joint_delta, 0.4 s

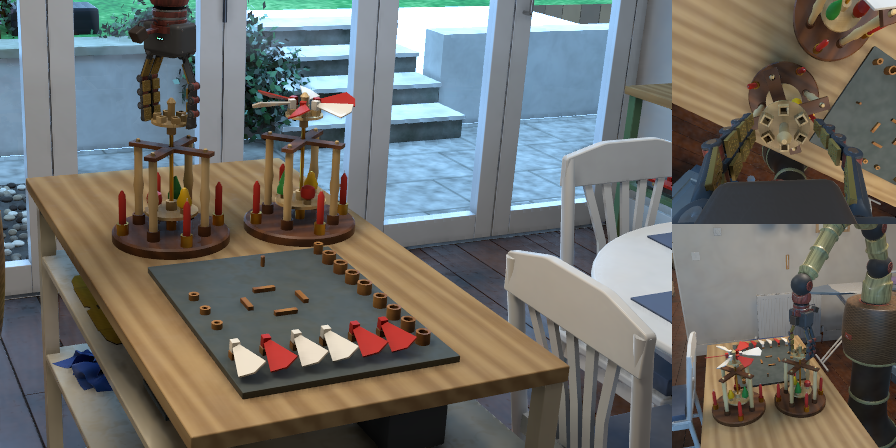R joints -23 29 28 78 0 44 3, 632 253 1048, 1 0 -100, 35 -94 0, 89. Torso joints 381. Base. Camera -308 -1543 1561, 56 75 -33, 81 -58 5

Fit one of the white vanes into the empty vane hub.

R504448481519495547519500 B500500500
